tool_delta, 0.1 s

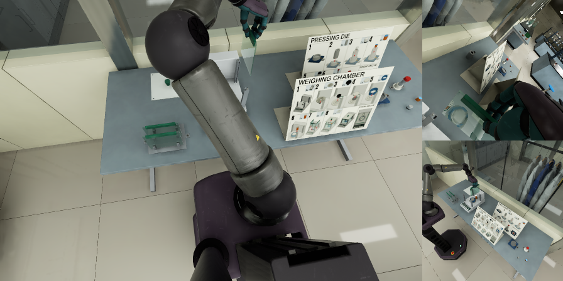R 141 453 635, 6 100 -7, 95 -3 31, 4, tips 16 36 125, 22 55 126, 4 54 125, -12 51 122, -27 51 109. Base. Camera 846, 0 91 42, 100 0 0

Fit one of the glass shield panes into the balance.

R500499511500501500496t499519493i498485494m500497499r500496498l500500500 B500500500
